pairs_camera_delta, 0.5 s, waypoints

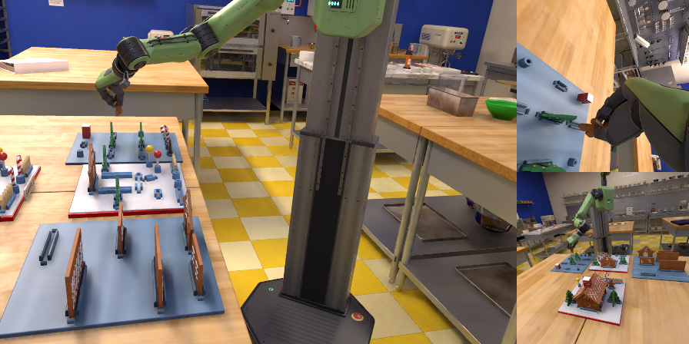R -436 -215 1331, 3 55 83, -98 -15 14, 1, tips 15 38 124, 23 53 125, 6 55 125, -10 42 56. Base. Camera 471, 8 -93 -36

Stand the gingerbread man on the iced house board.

position x=+49 y=+1 z=+12 rotation rx=-0.2 ry=+7.8 rz=+5.6 grip=-1 thumb thumb_x=+2 thumb_y=+20 thumb_z=-8 index index_x=-2 index_y=-11 index_z=-5 middle middle_x=+0 middle_y=-8 middle_z=-4 ring ring_x=+0 ring_y=+0 ring_z=+1 | base forward=+0 left=+0 turn_left=+0.0
